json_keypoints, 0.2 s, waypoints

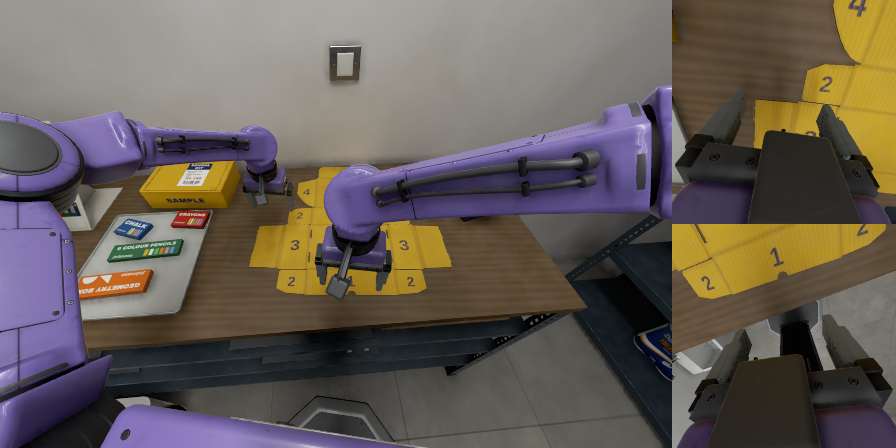R 358 9 155, 0 0 -100, 0 -100 0, 94. L 608 248 78, 14 6 -99, 6 -100 -5, 94. Base. Head 7 49. Camera 127 10 579, 65 8 -76, 12 -99 0
{"right": {"points": [358.2, 8.5, 275.0, 358.2, 65.6, 155.1, 358.4, -48.4, 155.0]}, "left": {"points": [590.7, 241.5, 196.8, 611.3, 191.5, 75.5, 604.7, 305.1, 81.0]}, "base": [0.0, 0.0, 0.000], "head": [0.121, 0.860]}

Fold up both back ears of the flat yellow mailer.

{"right": {"points": [358.1, 8.4, 274.7, 358.1, 65.5, 154.7, 358.2, -48.5, 154.7]}, "left": {"points": [600.8, 242.1, 208.8, 634.7, 188.6, 92.0, 620.9, 301.8, 91.8]}}
